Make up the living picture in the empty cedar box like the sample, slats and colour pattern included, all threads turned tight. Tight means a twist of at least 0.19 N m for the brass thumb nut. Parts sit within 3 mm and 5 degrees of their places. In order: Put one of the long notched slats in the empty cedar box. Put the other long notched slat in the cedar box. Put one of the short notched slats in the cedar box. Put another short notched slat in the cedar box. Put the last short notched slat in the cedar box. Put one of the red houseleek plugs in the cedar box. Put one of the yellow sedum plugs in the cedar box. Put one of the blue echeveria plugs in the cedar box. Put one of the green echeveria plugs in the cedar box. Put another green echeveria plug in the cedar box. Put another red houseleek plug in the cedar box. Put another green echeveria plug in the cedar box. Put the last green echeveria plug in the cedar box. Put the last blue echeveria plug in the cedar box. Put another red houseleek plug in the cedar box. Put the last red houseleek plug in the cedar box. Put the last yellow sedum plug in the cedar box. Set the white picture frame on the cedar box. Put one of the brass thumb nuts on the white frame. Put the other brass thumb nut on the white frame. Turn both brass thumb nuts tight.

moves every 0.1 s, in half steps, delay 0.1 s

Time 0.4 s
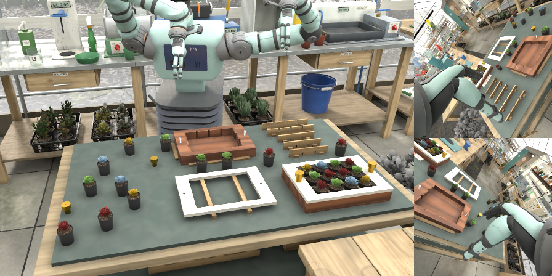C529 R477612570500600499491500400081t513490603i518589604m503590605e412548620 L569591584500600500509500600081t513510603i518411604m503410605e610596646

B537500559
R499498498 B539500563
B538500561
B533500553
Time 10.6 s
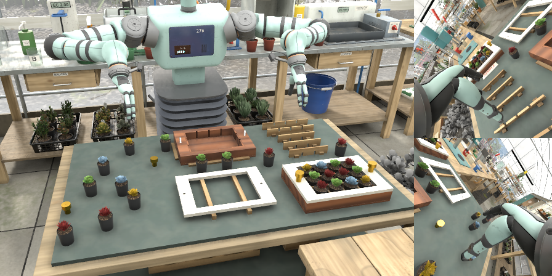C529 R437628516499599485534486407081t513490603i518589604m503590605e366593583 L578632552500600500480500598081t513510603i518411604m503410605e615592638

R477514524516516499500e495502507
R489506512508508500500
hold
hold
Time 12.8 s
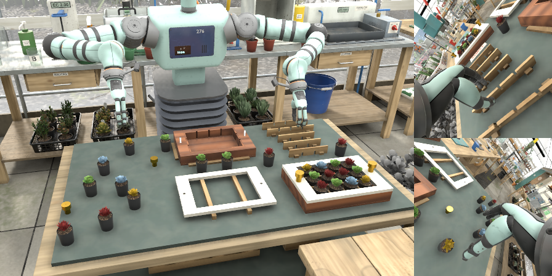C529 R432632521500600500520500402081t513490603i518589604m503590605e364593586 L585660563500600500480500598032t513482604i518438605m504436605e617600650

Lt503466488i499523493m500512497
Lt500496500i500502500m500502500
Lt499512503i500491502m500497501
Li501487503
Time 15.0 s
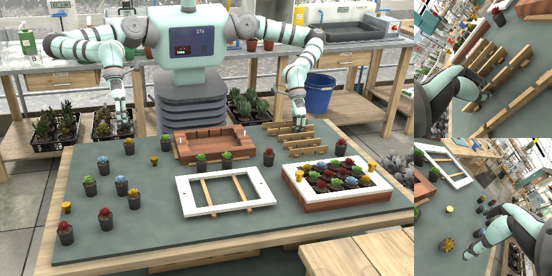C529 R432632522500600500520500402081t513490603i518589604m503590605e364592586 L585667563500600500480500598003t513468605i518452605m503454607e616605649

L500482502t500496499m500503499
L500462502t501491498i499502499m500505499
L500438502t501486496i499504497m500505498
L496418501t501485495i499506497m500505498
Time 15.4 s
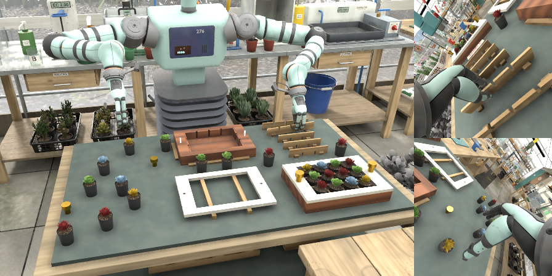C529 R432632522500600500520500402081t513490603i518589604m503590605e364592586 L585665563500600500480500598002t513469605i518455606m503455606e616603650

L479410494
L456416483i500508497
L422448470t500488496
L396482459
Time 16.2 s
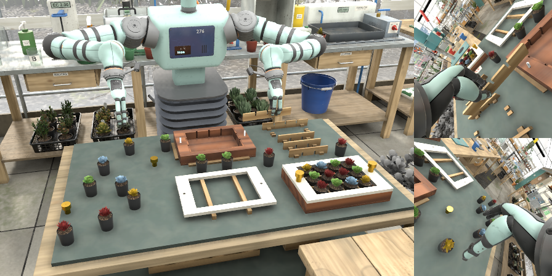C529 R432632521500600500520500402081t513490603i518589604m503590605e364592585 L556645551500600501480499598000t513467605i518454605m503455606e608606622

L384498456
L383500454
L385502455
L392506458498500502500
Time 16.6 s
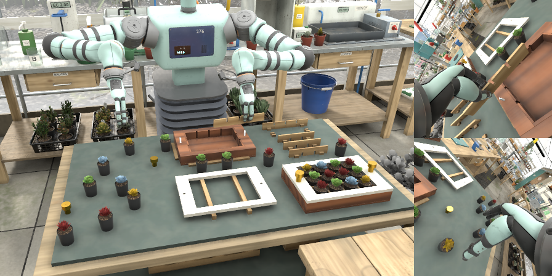C529 R432632522500600500520500402081t513490603i518589604m503590605e364592586 L530645540501600501479499598000t513467605i518454605m503455606e590611600

L422528472
L458548485
L487548495
L500536502
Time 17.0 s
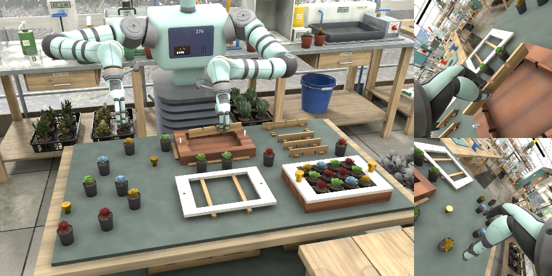C529 R431632521500600500520500402081t513490603i518589604m503590605e364592586 L513650533501600501479500598000t513467605i518454605m503455606e574615590

L504516503
hold
L502498502
hold
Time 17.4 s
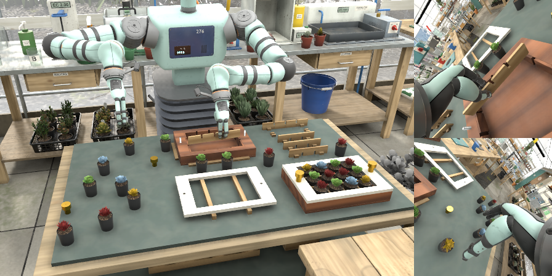C529 R432632522500600500520500402081t513490603i518589604m503590605e364592586 L512656532500600500479500598000t513467605i518454605m503455606e573618591

hold
hold
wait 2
L504496503
hold
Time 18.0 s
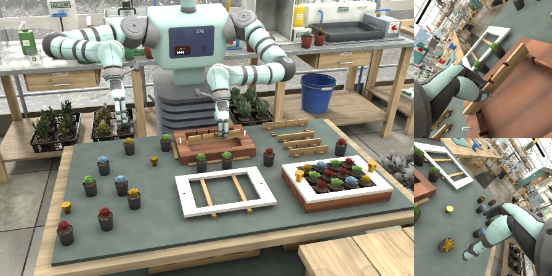C529 R432632522500600500520500402081t513490603i518589604m503590605e364592586 L512656532500600500479500598000t513467605i518454605m503455606e573618591

hold
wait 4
L501500504496508499500
L501504504492514498500
L501504504492512500500
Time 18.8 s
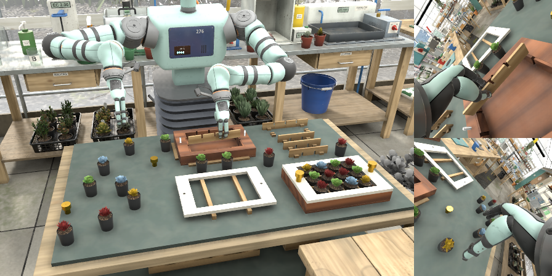C529 R432632522500600500520500402081t513490603i518589604m503590605e364592586 L512657532500600499482501598000t513467605i518454605m503455606e574618592

L499500504494510501500
L499498504
L502500502
L502502502500500502500
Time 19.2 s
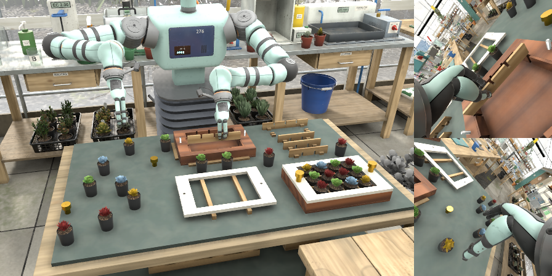C529 R432632522500600500520500402081t513490603i518589604m503590605e364592586 L512657533500600494489506599000t513467605i518454605m503455606e576619593

L502502502
L502500500500500502500
hold
L503498505
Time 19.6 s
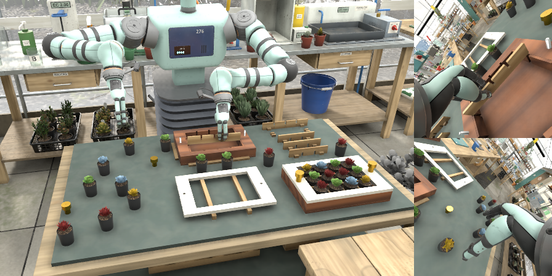C529 R432632522500600500520500402081t513490603i518589604m503590605e364592586 L512658532499600494489506599000t513467605i518454605m503455606e576620594

L503498507t499488496i499509496m501506497
L501500504
L504500503500500498500
L504500503
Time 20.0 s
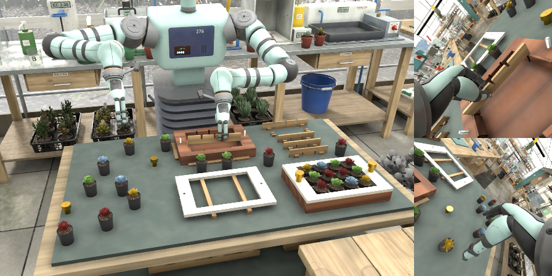C529 R432632522500600500520500402081t513490603i518589604m503590605e364592586 L512659533499600494489506599000t512468605i518454605m503455606e577620594

L504500501501500496500
L504500501501498496500
L502498500
L502498502500502500500
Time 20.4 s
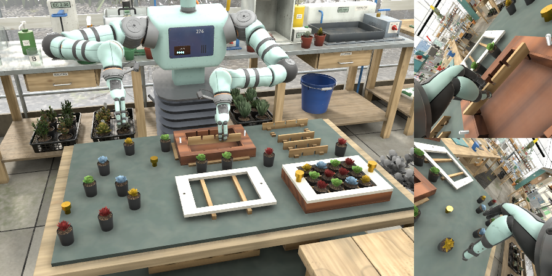C529 R432632522500600500520500402081t513490603i518589604m503590605e364592586 L513659533502600495489505599000t513468605i518454605m504455606e576620594

L501500506500504500500
L501500504
L500498502500498498500
L500498502
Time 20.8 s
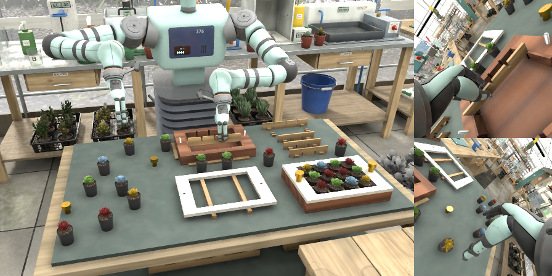C529 R432632522500600500520500402081t513490603i518589604m503590605e364592586 L513660533502600495490505599000t513468605i518454605m504455606e576620594

hold
hold
L502496502
hold
hold
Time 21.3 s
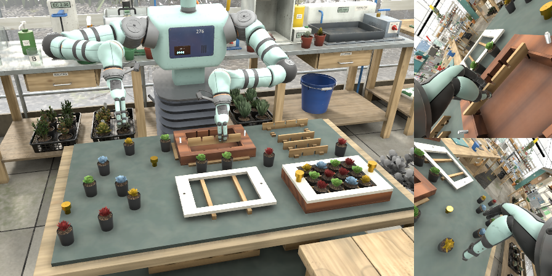C529 R432632522500600500520500402081t513490603i518589604m503590605e364592586 L513660533503600495489505599000t513468605i518454605m504455606e575620593

L502502502t500487495i499507497m500504498
L502508502
L502512502
L502512502
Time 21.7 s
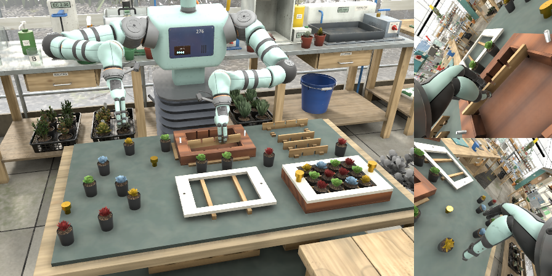C529 R432632522500600500520500402081t513490603i518589604m503590605e364592586 L512661533503600495489505599000t513467605i518454605m503455606e575621594

L504512503
L502512502
L502510502
L502508502
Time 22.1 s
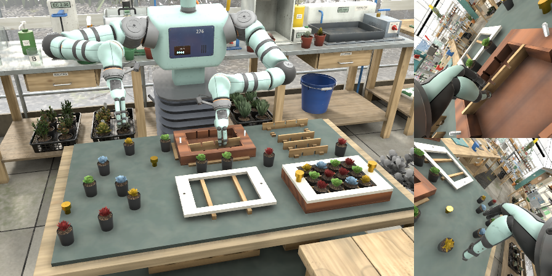C529 R432632522500600500520500402081t513490603i518589604m503590605e364592586 L512665533503600495489505599000t513467605i518454605m503455606e575623594

L502504502
L502502502
hold
hold
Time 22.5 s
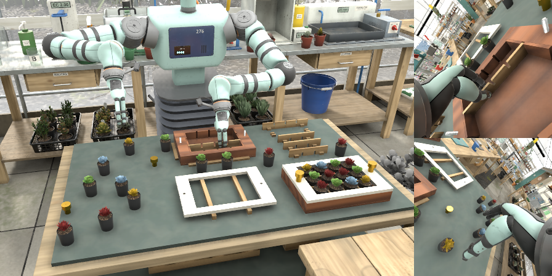C529 R432632522500600500520500402081t513490603i518589604m503590605e364592586 L513666533503600495489505599000t513467605i518454605m503455606e575623595

Lt500491497i499506498
L502500502t500497499i500502499m500501499
Lt500501500i500499500m500499500
Lt500501500i500499500
L502498502t500502500i500498500m500498500
L502496502t500502500i500498500m500497500
L502494502t500506500i500494500m500493500
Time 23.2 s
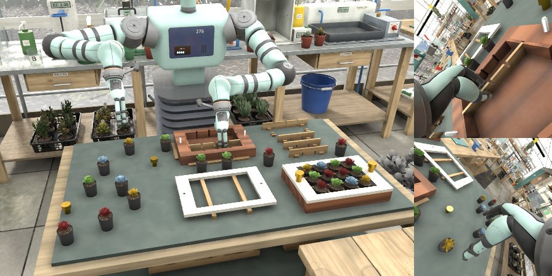C529 R432632522500600500520500402081t513490603i518589604m503590605e364592586 L513666533503600495489505599004t513469605i517452605m503453606e575624595

L502490502t500510499i500489500m500489499
L502476502t500511499i500488500m500488499
L502458502i500493500e506476491
L503434505m500496500e509464487
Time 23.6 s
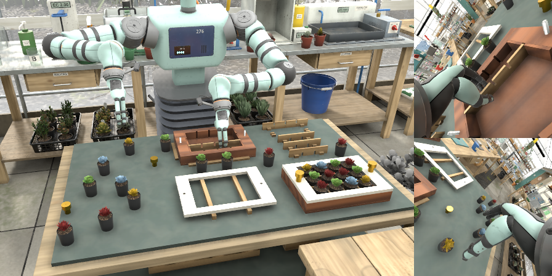C529 R432632522500600500520500402081t513490603i518589604m503590605e364592586 L513664533503600495489505599023t512478604i518442605m503443605e575623594

L512418511e516458491
L546432527500498500500
L580458549502496500500
L600480561
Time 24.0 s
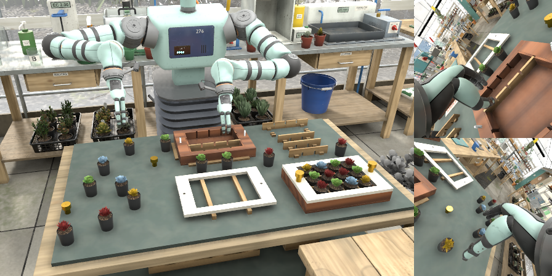C529 R431632522500600500520500402081t513490603i518589604m503590605e364592586 L517650535503600495489505599030t512482604i518440605m503439605e581615594

L606494564504496503500
L607498566
L606498564504496501500
L606500564504494499500
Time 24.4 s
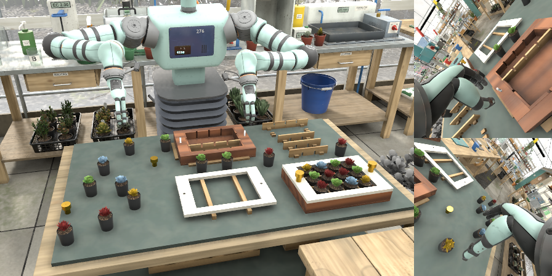C529 R432632522500600500520500402081t513490603i518589604m503590605e364592586 L539647549501600496486504599030t512482604i518440605m503439605e600611611

L605500566
L605498566502496500500
L606500564504496501500
L604502564504496501500
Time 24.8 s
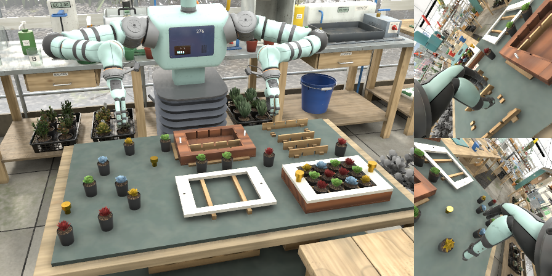C529 R432632522500600500520500402081t513490603i518589604m503590605e364592586 L562648563501600498483502598030t512482604i518440605m503439605e614601636

L597508558502496500500
L567534542502496500500
L534556523
L513552509
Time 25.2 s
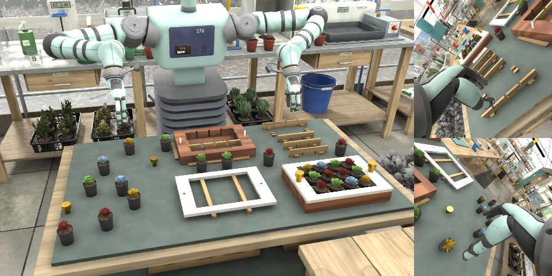C529 R432632522500600500520500402081t513490603i518589604m503590605e364592586 L580650574500600499480501598030t512482604i518440605m503439605e617584657

L504534503
L500514502
hold
hold
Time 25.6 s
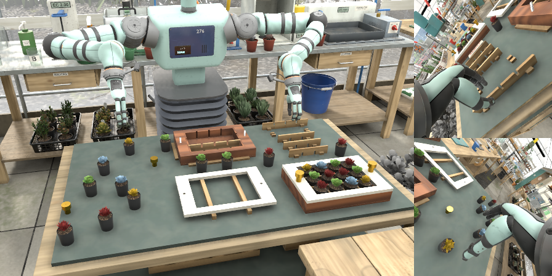C529 R432632522500600500520500402081t513490603i518589604m503590605e364592586 L583660576500600500480500598030t512482604i518440605m503439605e617589657

hold
hold
hold
hold
L498498502
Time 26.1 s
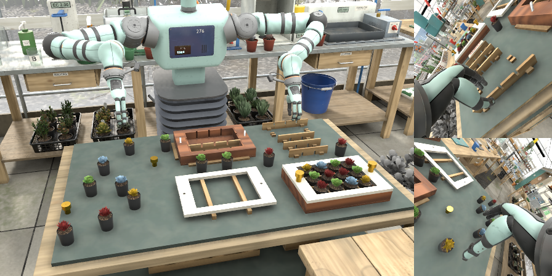C529 R432632522500600500520500402081t513490603i518589604m503590605e364592586 L583660576500600500480500598030t512482604i518440605m503439605e617589657

hold
hold
hold
L498514502t500496500i500504500m500505500
L498530502
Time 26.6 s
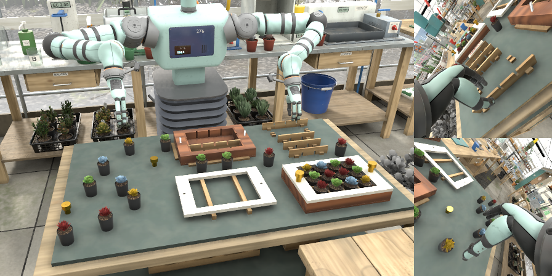C529 R432632522500600500520500402081t513490603i518589604m503590605e364592586 L583660576500600500480500598030t512482604i518440605m503439605e617589657

L498530502i500504500m500505500
L498524502t500497500i500504500m500505500
L500514502t500497500i500504500m500505500
Li500504500m500505500
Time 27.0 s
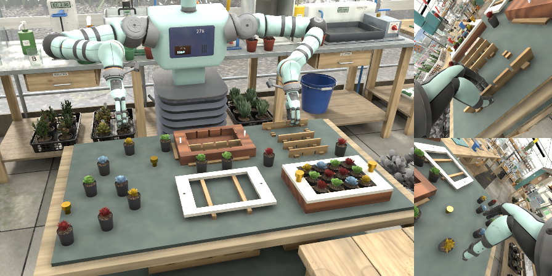C529 R432632522500600500520500402081t513490603i518589604m503590605e364592586 L582667576500600500480500598021t513478604i518444605m503445605e617595656

Lt500497500i500504500m500505500
Lt500497500i500505500m500505500
Lt500497500i500505500m500505500
Lt500497500i500505500m500505500
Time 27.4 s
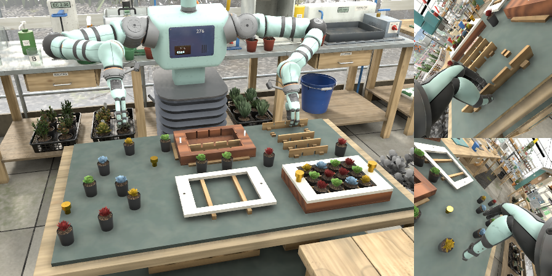C529 R432632522500600500520500402081t513490603i518589604m503590605e364592586 L582667576500600500480500598012t513475604i518449605m503451605e617596656

Lt500496500i500505500m500505500
L500496502i500505500m500504500
L500482502t500496501i500505500m501500500
L500462502t500499500i500502499m501502499
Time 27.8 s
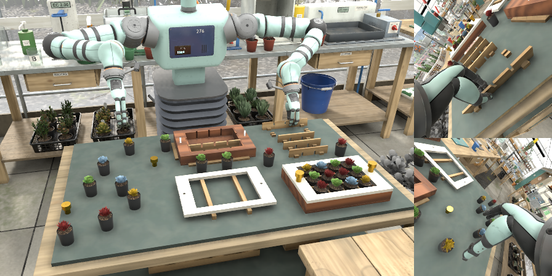C529 R432632522500600500520500402081t513490603i518589604m503590605e364592586 L582667576500600500480500598004t513471604i518455606m503455606e617596656

L500438502t500495498i500503498m501504498
L496418501t501491496i499505497m500505498
L479410494t501489496i499506497
L454416483
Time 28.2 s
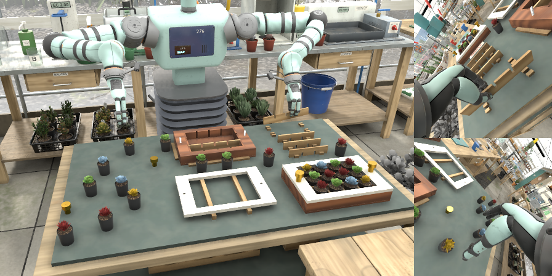C529 R432632522500600500520500402081t513490603i518589604m503590605e364592586 L582655576500600500480500598001t513471604i518456605m504457605e617586657

L423450468e501546433
L397484455e490586388
L385498451i500506498
L383498450
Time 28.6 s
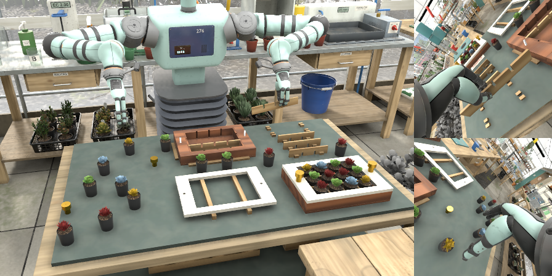C529 R432632522500600500520500402081t513490603i518589604m503590605e364592586 L566644569500600500480500598001t513470604i517457605m503457605e616593643

L383498452
L383498454
L383500454
L385500455
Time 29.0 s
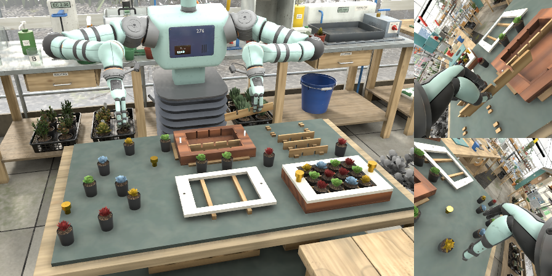C529 R432632522500600500520500402081t513490603i518589604m503590605e364592586 L541645557500600501480499598001t513470604i517457605m503457605e603606614

L385500455
L393506456
L423530468
L456550483
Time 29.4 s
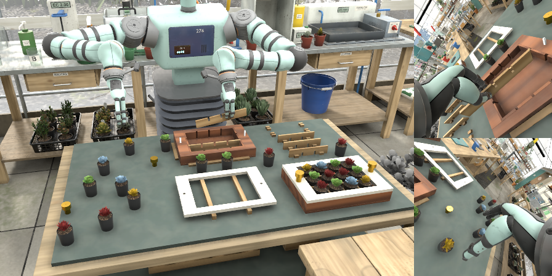C529 R432632522500600500520500402081t513490603i518589604m503590605e364592586 L516646546501600501480499598001t513470604i517457605m503457605e581609593

L484548497
L502534502
L505516503
hold
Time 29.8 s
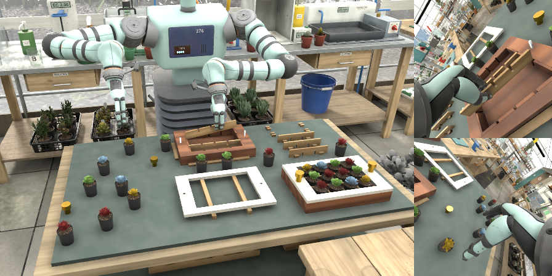C529 R432632522500600500520500402081t513490603i518589604m503590605e364592586 L510655544501600500480500598001t513470604i517457605m503457605e575616592

hold
hold
hold
hold
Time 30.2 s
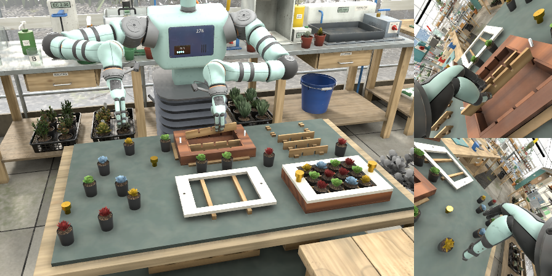C529 R432632522500600500520500402081t513490603i518589604m503590605e364592586 L510656544500600500480500598001t513470604i517457605m503457606e576616592

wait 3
L504498503
hold
hold
L502496502
hold
hold
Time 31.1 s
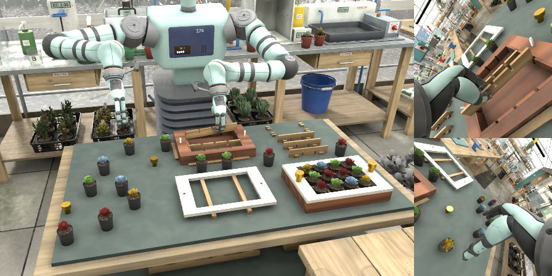C529 R432632522500600500520500402081t513490603i518589604m503590605e364592586 L510656544500600500480500598001t513470604i517457605m503457606e576616592

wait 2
L500500502493504507500
L500502502485506511500
L502500502486506509500
L502498502491506506500
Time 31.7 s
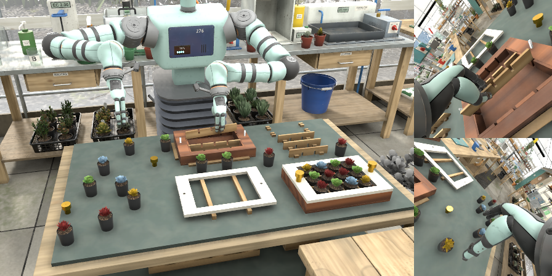C529 R432632522500600500520500402081t513490603i518589604m503590605e364592586 L510657543497600497481503598001t513470604i517457605m503457606e578618594

L502500500
L500500502498500502500
L500500502498500502500
L502502502500500502500
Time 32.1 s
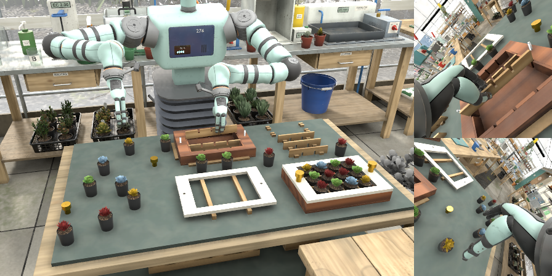C529 R432632522500600500520500402081t513490603i518589604m503590605e364592586 L510657543493599491484508598001t513470604i517457605m503457606e580620596

L504502501500500502500
hold
L501498504
L501498506500498502500
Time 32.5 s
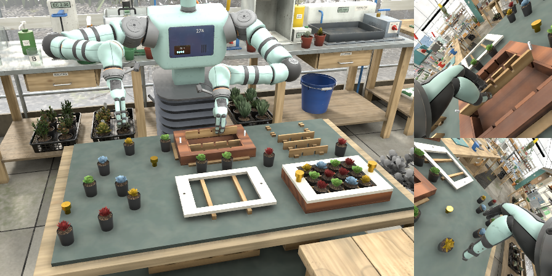C529 R432632522500600500520500402081t513490603i518589604m503590605e364592586 L510658543492599490484508598001t513470604i517457605m503457606e580620597

L501500504500498500500
L504500503500500498500
L504500501500502498500
L504500501501502496500
